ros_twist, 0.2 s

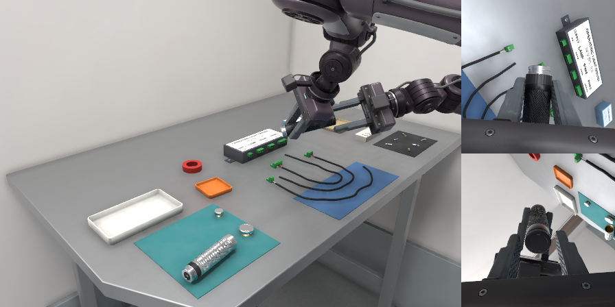R 524 28 172, 55 80 -24, -65 22 -73, 40. L 581 115 150, 55 -1 -84, 77 -38 51, 29. Camera 2 756 472, 72 -56 -41, -62 -79 0

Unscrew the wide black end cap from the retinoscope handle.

right_twist: {linear: {x: 0.002, y: 0.000, z: 0.000}, angular: {x: 0.01, y: 0.02, z: 0.00}}
right_gripper: {position: 0.000}
left_twist: {linear: {x: 0.000, y: 0.000, z: 0.000}, angular: {x: 0.00, y: 0.00, z: 0.00}}
left_gripper: {position: 0.019}
